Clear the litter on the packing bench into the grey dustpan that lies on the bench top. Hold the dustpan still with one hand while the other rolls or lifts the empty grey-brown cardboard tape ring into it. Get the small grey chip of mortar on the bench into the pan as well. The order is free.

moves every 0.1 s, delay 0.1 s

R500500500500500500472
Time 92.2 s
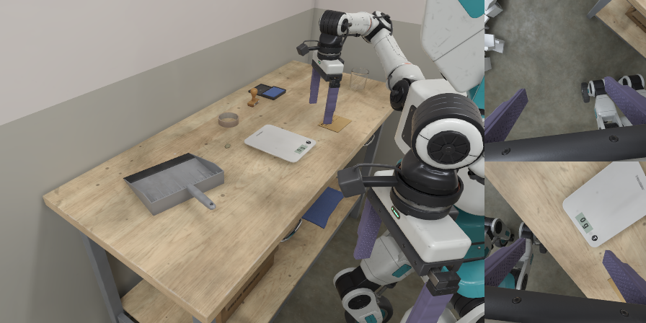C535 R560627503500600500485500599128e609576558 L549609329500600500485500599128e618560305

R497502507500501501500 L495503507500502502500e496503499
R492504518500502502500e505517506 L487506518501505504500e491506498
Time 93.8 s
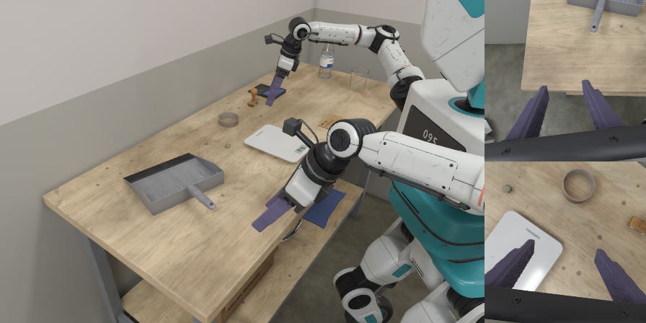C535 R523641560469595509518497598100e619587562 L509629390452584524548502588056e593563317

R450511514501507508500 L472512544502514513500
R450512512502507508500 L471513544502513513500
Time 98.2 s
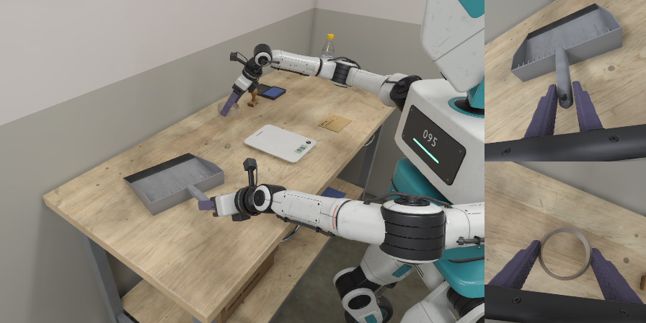C535 R485657569453587518536500593084e590615557 L475663435441557556578525557026e562595347

R498492495
hold
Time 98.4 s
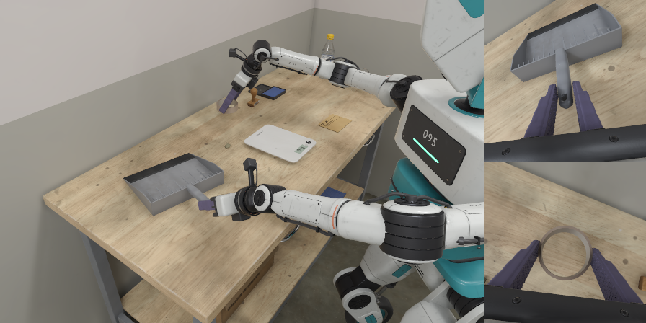C535 R484654568453587518536500593084e588616556 L475663435441557556578525557026e562595347

hold
hold
R494500488500499500500
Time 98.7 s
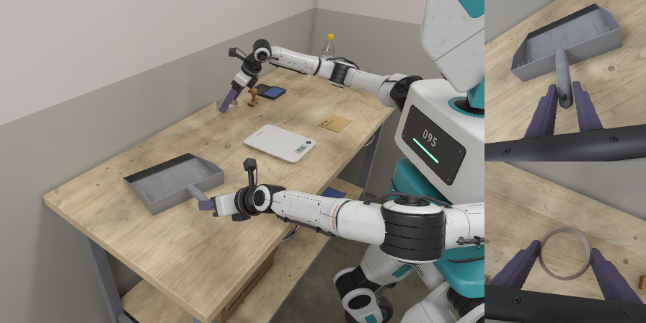C535 R484654567454587518536500593084e588616556 L475663435441557557578525557026e562595347

R488500473500498500500
R484500461500496500500
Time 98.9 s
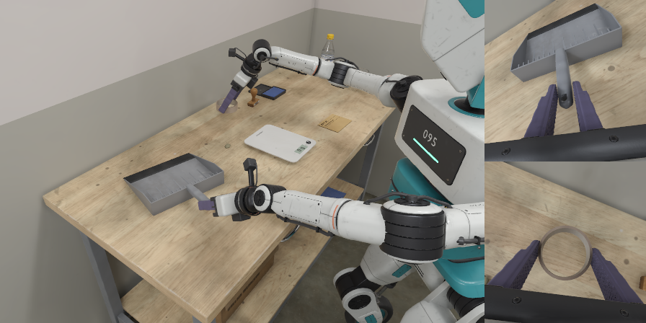C535 R483654565453587518536500593084e587616555 L475663435441557556578525557026e562595347

R481500454500495500500
R479500451500495500500
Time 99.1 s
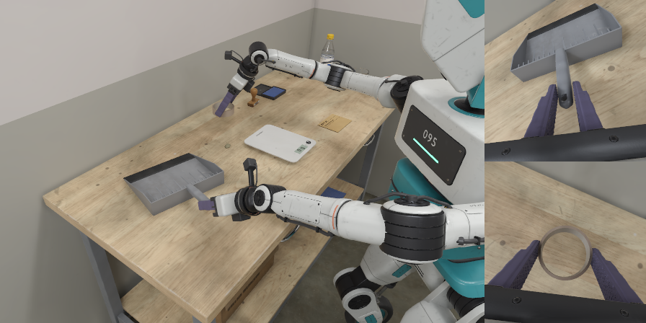C535 R480654557453587517533500594084e583618553 L475663436441557557578525557026e562595347

R479500450500495500500
R480500451500494500500
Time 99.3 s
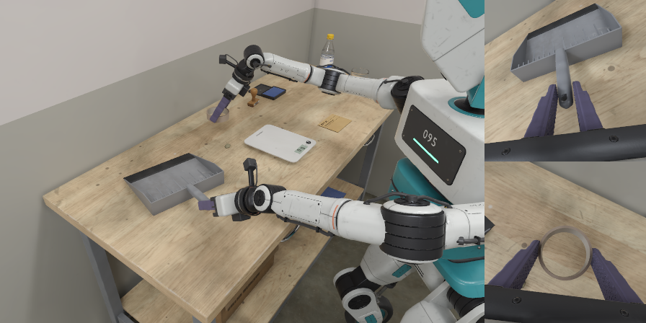C535 R475654546452587515529500596084e577621549 L475663436441557557578525557026e562595347

R480500451500494501500
R479500451499495501500
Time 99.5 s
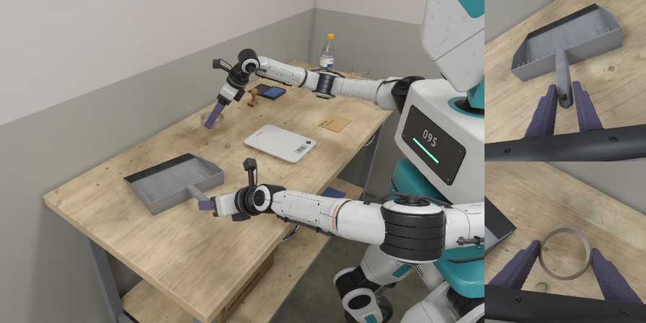C535 R470654535452587513525500597084e571622544 L475663436441557557578525557026e562595347

R479500450499495500500
R480500450500494500500
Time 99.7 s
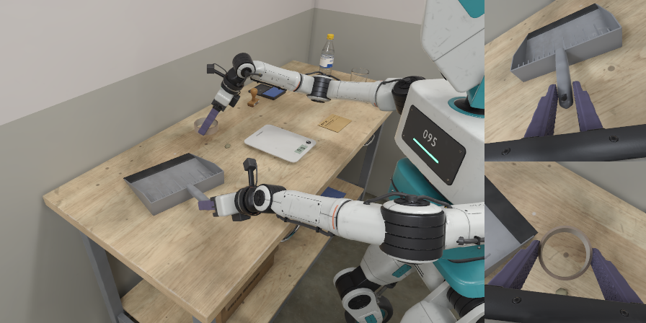C535 R466654524451587511521500598084e565623539 L475663436441557557578525557026e562595347

R480500450500494500500
R480500451500494500500e477501466
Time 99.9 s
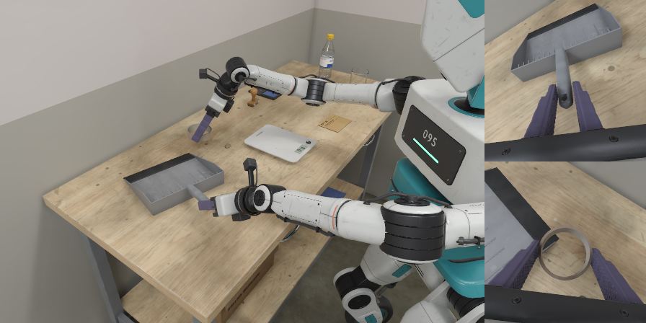C535 R461654513451587508517500599084e560623532 L475663436441557557578525557026e562595347

R480500451500495501500
R480501450500495501500
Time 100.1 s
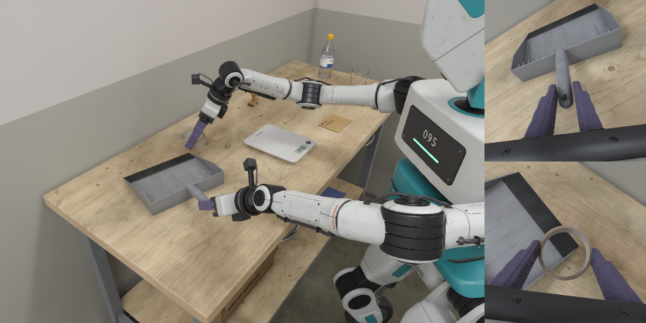C535 R457654502451587506513500599084e554623524 L475663436441557557578525557026e562595347

R480502452500495501500
R481511456500495501500
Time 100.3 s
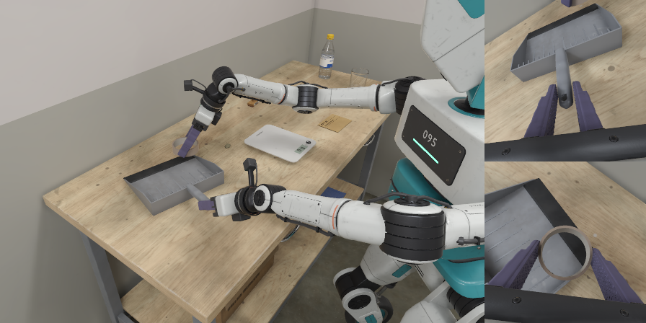C535 R452654491451587504509500600084e550622516 L475663436441557557578525557026e562595347

R485522462500495500500
R491528476
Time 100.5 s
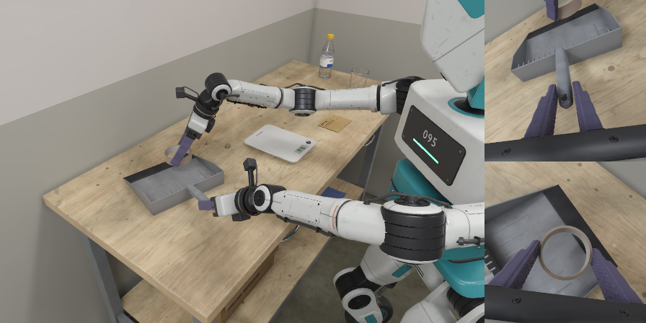C535 R448656480450587503505500600084e546621509 L475663435441557557578525557026e562595347

R496528490
R499523498
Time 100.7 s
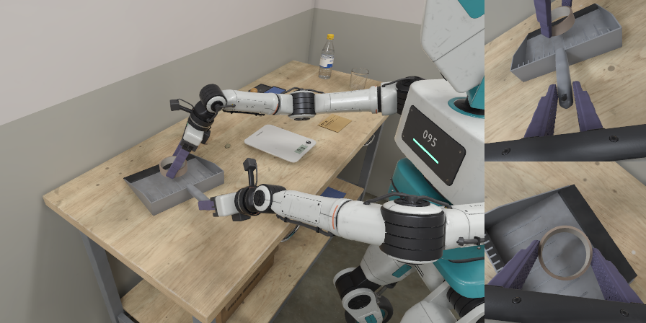C535 R446662474451587502503500600084e545622504 L475663435441557557578525557026e562595347

R500516501500500501516
R500508501
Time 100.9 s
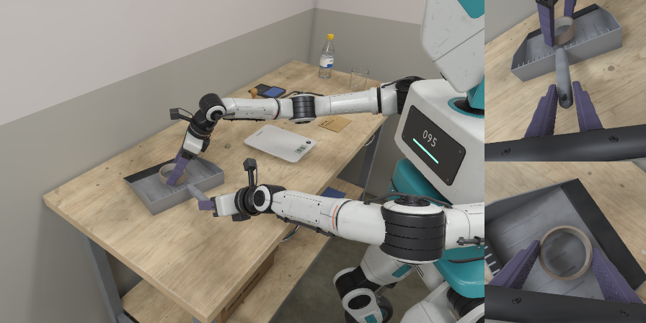C535 R445668474450587501503500600084e546624503 L475663435441557557578525557026e562595347

R500503501
hold
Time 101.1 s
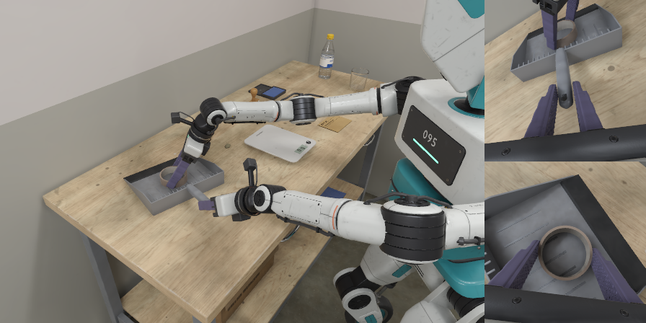C535 R445670474450586502503500600084e546625504 L475663435441557557578525557026e562595347

R500500500
hold
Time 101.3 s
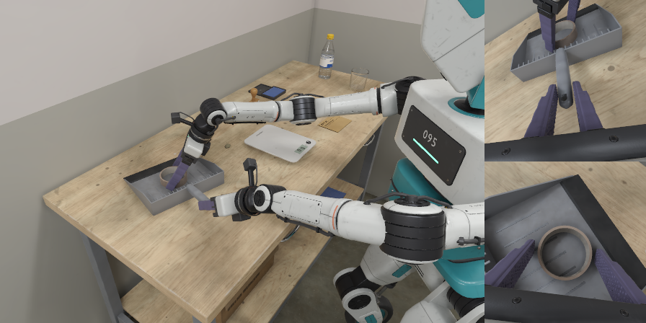C535 R445670474450586502503500600100e546625504 L475663435441557557578525557026e562595347

hold
hold
R500487500
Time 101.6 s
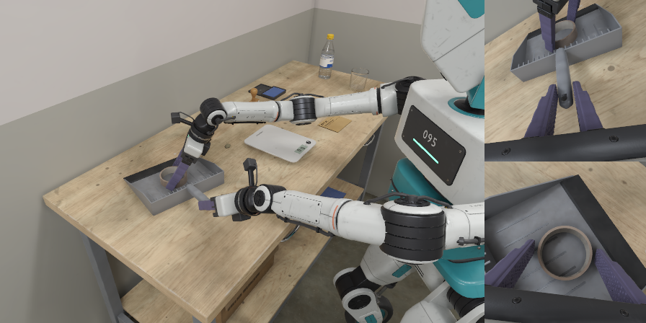C535 R445670474450586502503500600100e546625504 L475663435441557557578525557026e562595347

R501473501500500499473e497489498
R507464508500500497500e496485501
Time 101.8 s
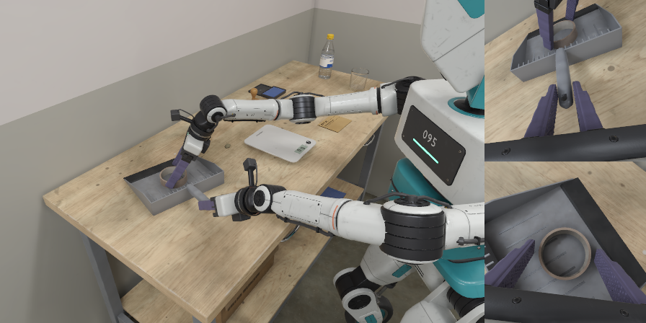C535 R445666474450586502503500600100e546624504 L475663435441557557578525557026e562595347

R513463516499501494500
R522473528499502491500
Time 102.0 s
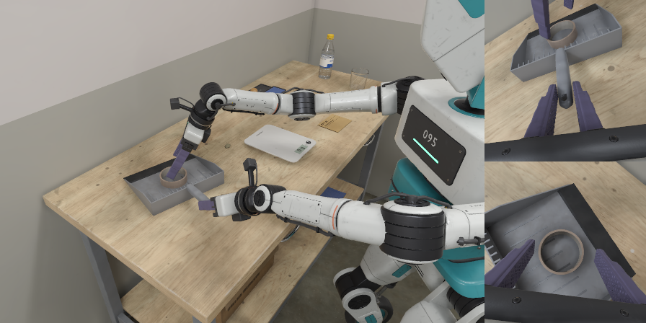C535 R447657476452588501503500600100e545621504 L475663435441557557578525557026e562595347

R530488536499502488500
R532498540499502488500
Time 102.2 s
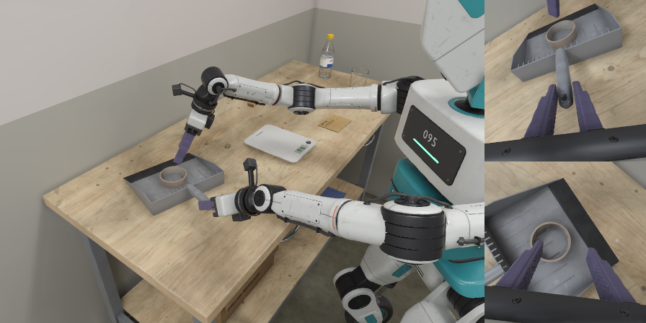C535 R453652483459591501504500600073e545617507 L475663435441557557578525557026e562595347

R533501541499502488500
R534503541500502487500
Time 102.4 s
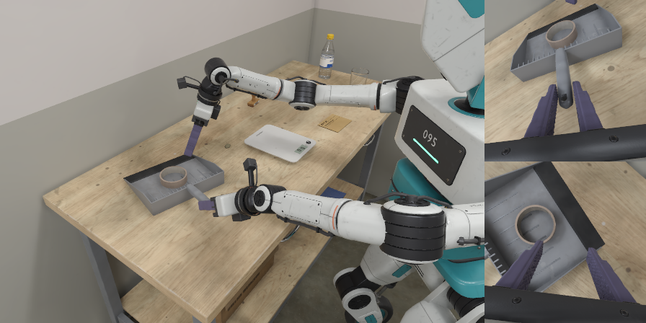C535 R460652492467594501506501600073e547616513 L475663435441557557578525557026e562595347

R534504541500502487500e511490526
R534505541499502487500e513484529
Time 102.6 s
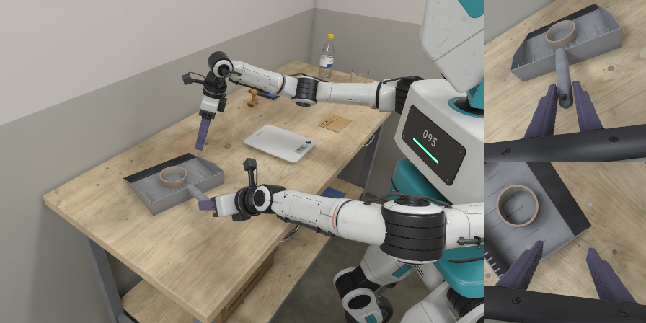C535 R468653501476597501507500600073e550616519 L475663435441557557578525557026e562595347

R533507541499502487500e515487526
R531510537499502488500e513491521
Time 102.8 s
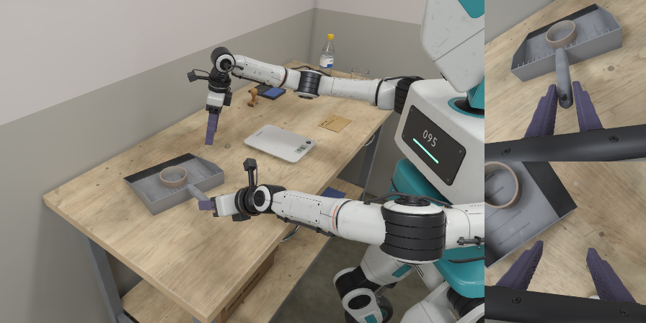C535 R475654510486599501509500600073e553613526 L475663435441557557578525557026e562595347

R527512532499502490500e511495517
R520511524500501493500
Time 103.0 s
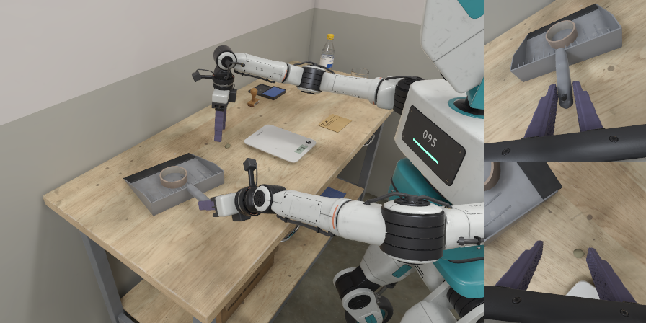C535 R482656518494600500510500599073e556611531 L475663435441557557578525557026e562595347

R513510515500500495500
R506506508
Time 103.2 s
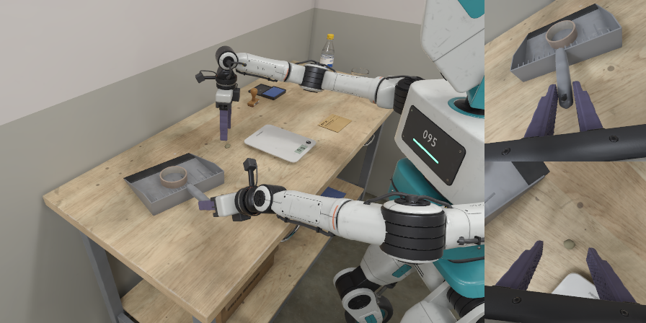C535 R486659523498600500511500599073e558611534 L475663435441557557578525557026e562595347

hold
R500500500
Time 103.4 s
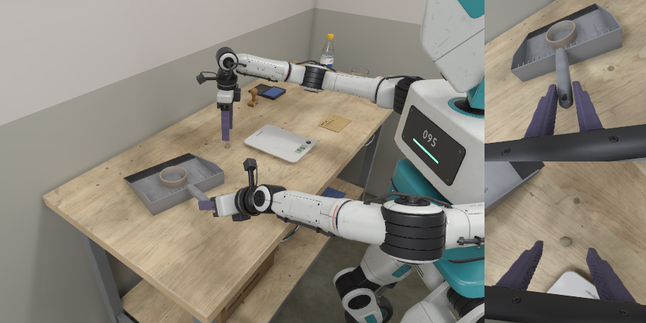C535 R487660524500600500511500599073e559611534 L475663436441557557578525557026e562595347

hold
R500502500500500500472
R500512500
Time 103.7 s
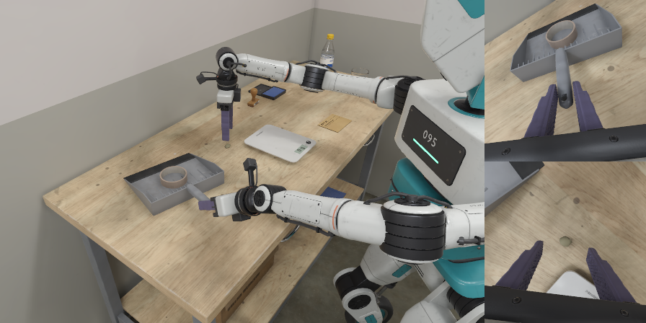C535 R487660524500600500511500599073e559611534 L475663436441557557578525557026e562595347

R500522501
R499524501
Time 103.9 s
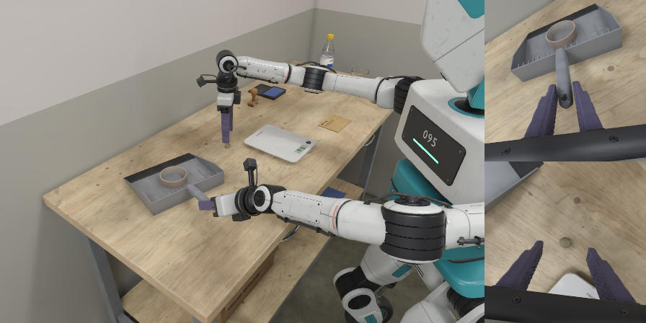C535 R487663524500600500511500599071e559612535 L475663436441557557578525557026e562595347

R500522501
R500518500
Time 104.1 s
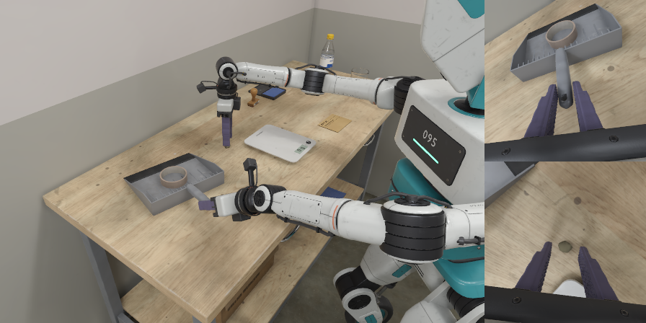C535 R486668524500600500511500599045e559614535 L475663436441557557578525557026e562595347

R500513500
R500507500
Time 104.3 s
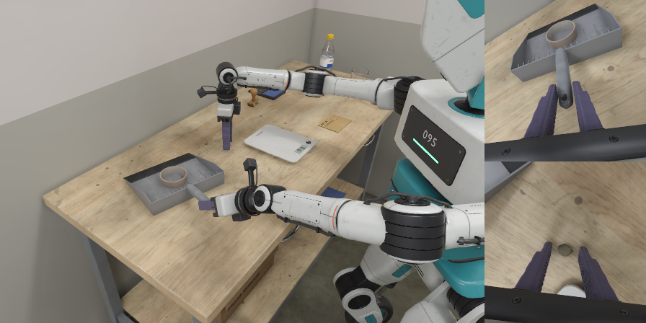C535 R486672524500600500511500599045e560616535 L475663436441557557578525557026e562595347

hold
R500501500500500500460
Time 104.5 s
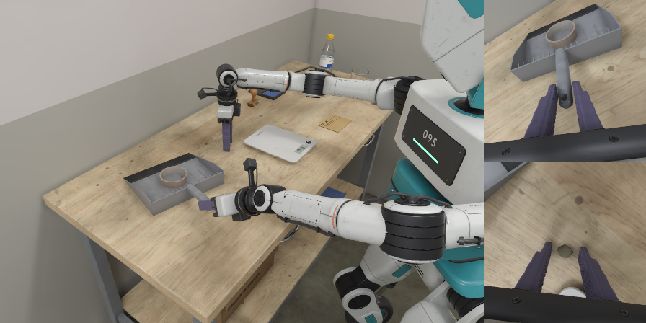C535 R487673524500600500511500599045e560616535 L475663436441557557578525557026e562595347

R500501500500500500460
R500501500500500500460
hold
R500501500500500500460
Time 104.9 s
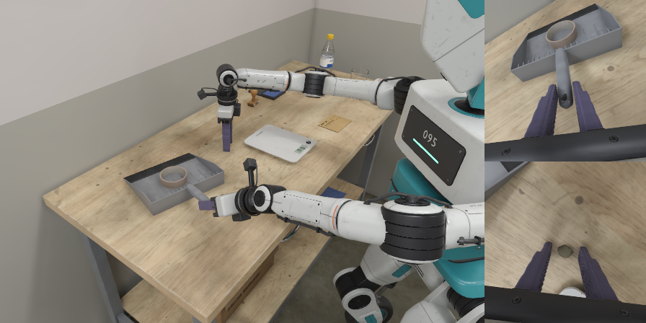C535 R487673524500600500511500599044e560616535 L475663436441557557578525557026e562595347

R500501500500500500475
R499499500
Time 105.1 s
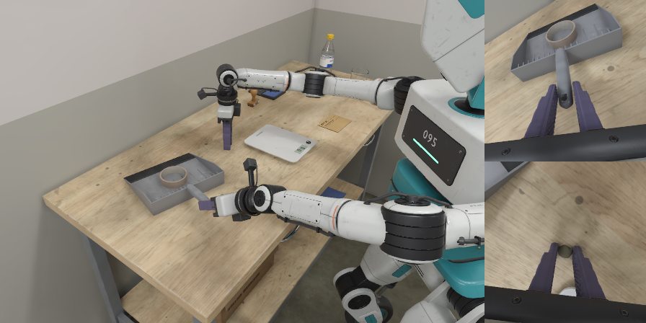C535 R487673524500600500511500599025e560616535 L475663436441557557578525557026e562595347

R499489500
R500478500
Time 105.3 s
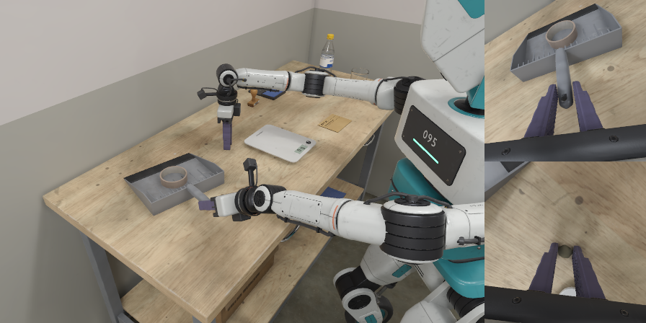C535 R486672524500600500511500599025e560616535 L475663436441557557578525557026e562595347

R500470499
R498467497
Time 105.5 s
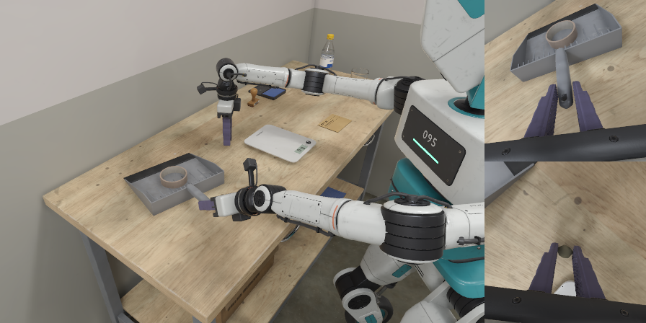C535 R486667524500600500511500599025e560614535 L475663436441557557578525557026e562595347

R497474494
R496484493e493486494
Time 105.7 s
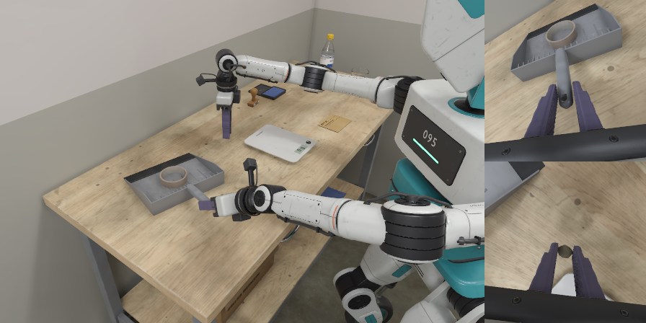C535 R486659523500600500511500599025e559611534 L475663436441557557578525557026e562595347

R497492495
hold
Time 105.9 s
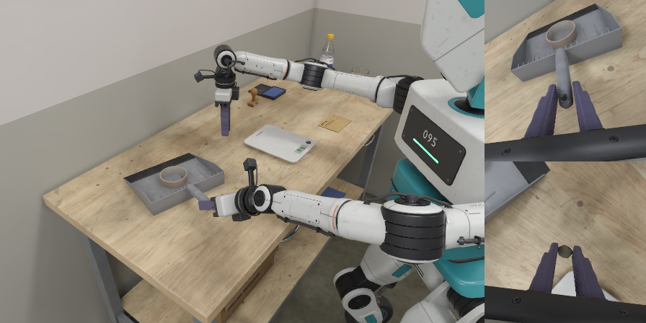C535 R485657522500600500511500599025e557608533 L475663436441557557578525557026e562594347

hold
hold
R494500490500498502500
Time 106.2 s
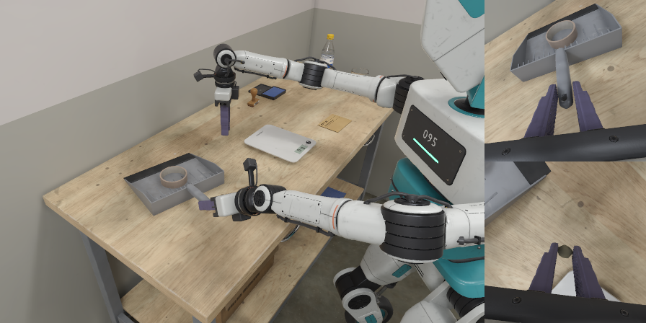C535 R485656522500600500511500599025e557608533 L475663436441557557578525557026e562594347

R488500478500495503500
R482500468500492505500
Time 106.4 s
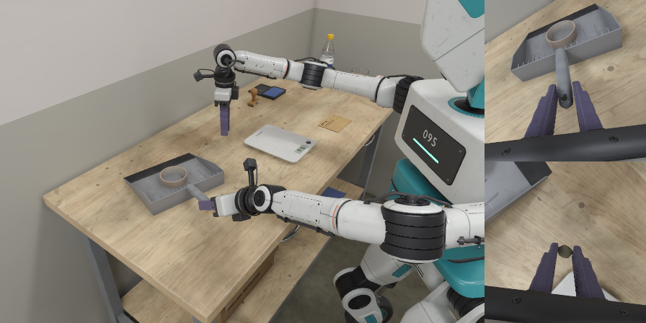C535 R484656520499600500510500600025e557608532 L475663436441557557578525557026e562594347

R477500462499490507500
R475500458499490508500
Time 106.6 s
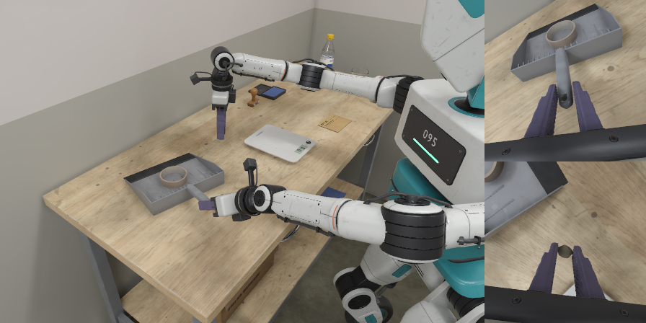C535 R480656513495600500504500600025e554608529 L475663436441557557578525557026e562594347

R475500458500490508500
R476500458500489509500
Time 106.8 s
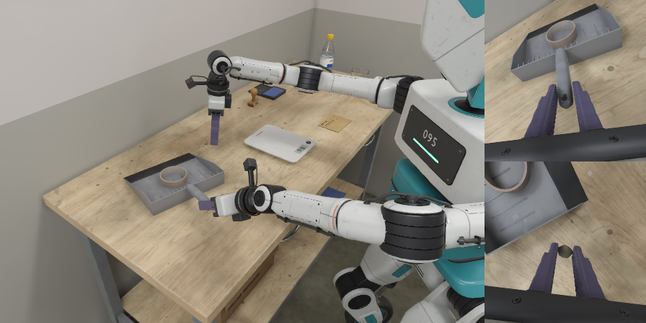C535 R475656504490599498496501600025e552608524 L475663436441557557578525557026e562594347

R477504459499489508500
R480514465499491507500
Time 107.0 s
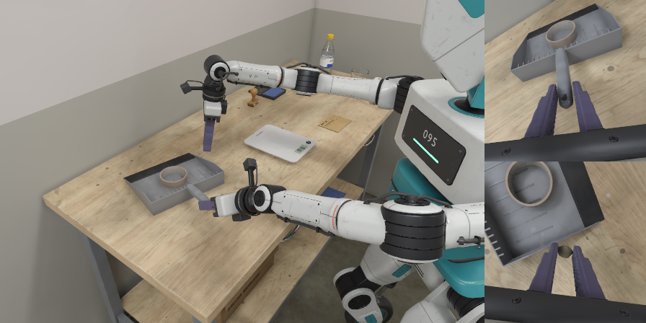C535 R469656494484599498487500599025e549608520 L475663436441557557578525557026e562594347

R484523472499493506500
R491526484
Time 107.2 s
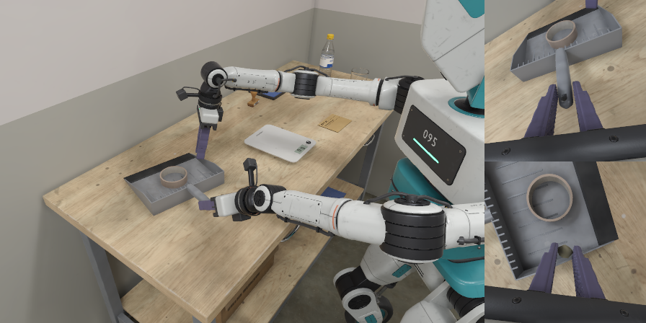C535 R465659486479598496480500598025e547609516 L475663436441557557578525557026e562594347

R496524494
R499519499
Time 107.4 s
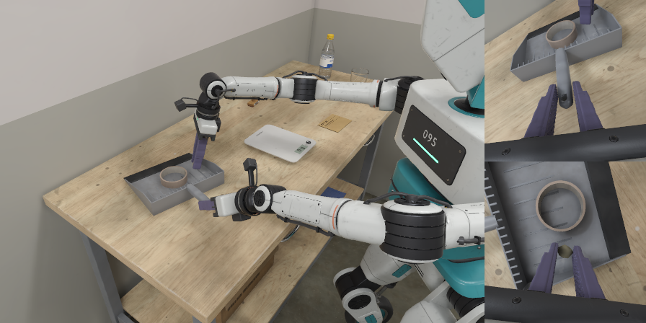C535 R462665482477597495477500597025e547612514 L475663436441557557578525557026e562594347

R500513500500500500516
R500507501
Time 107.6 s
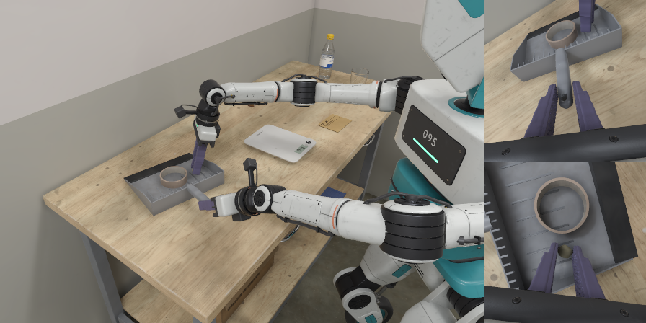C535 R462669482477597494477500597025e547614513 L475663436441557557578525557026e562594347

hold
R500500500
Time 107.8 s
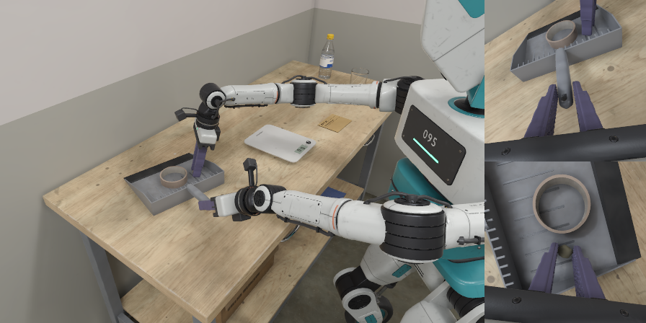C535 R462671482477597494477500597025e547615513 L475663436441557557578525557026e562594347

hold
hold
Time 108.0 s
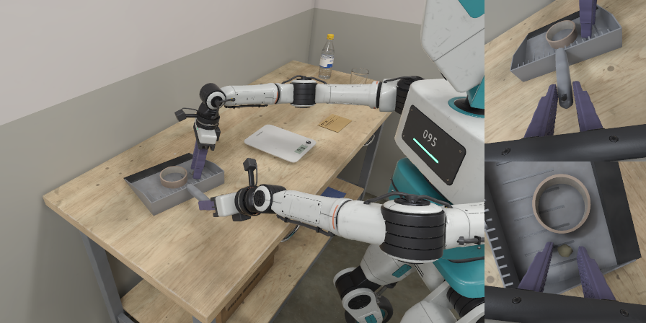C535 R462671482477597494477500597041e547615513 L475663436441557557578525557026e562594347

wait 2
R500486500 L499500500499500501530
R501471500500500500540
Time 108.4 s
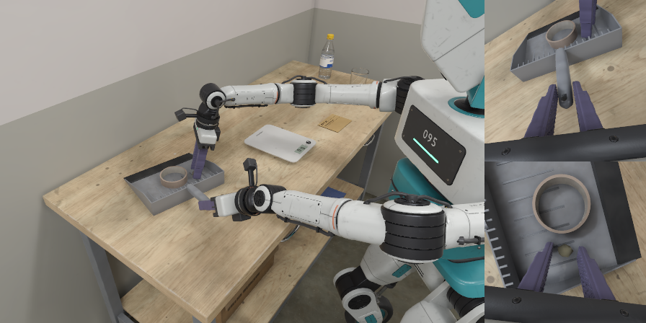C535 R462671482477597495477500597041e547615513 L475663436441557557578525557026e562594347

R506460500
R511454501 L499498500
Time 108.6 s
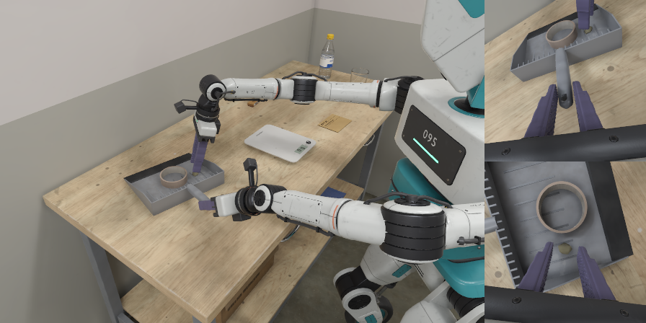C535 R463663482476597494477500597041e547612514 L475663436441557557578525557026e562594347

R517456501 L503487500
R522463500 L507473499500500501539
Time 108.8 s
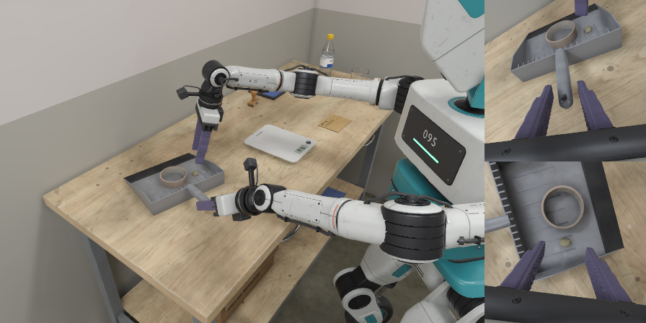C535 R466652482476597494477500597077e547608515 L475662436441557556578525557052e562594347

R520473500 L514463498
R515482500 L519458497
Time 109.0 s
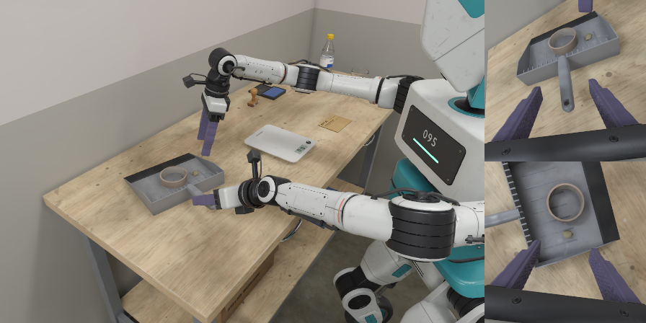C535 R470644482476597495477500597081e549605519 L477655435440557557578526557080e563591345

R508491500 L523460495
L526467492e516472483
